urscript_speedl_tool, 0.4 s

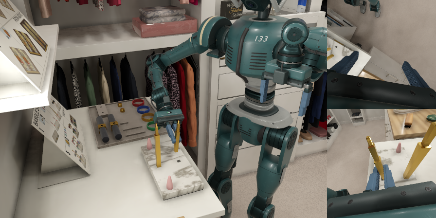R 26 592 899, 28 52 -81, -92 -10 -38, 12. L 330 375 735, 0 100 0, 64 0 -76, 110. Base. Camera 710, -2 46 89, 100 4 0

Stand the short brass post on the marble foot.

speedl(in_tool([-0.026, -0.008, 0.045, 0.00, 0.04, 0.23]), a=5) # right
rq_move(254) # right
speedl(in_tool([0.000, 0.000, 0.000, 0.00, 0.00, 0.00]), a=5) # left
rq_move(0) # left
set_base([0.000, 0.000, 0.000])
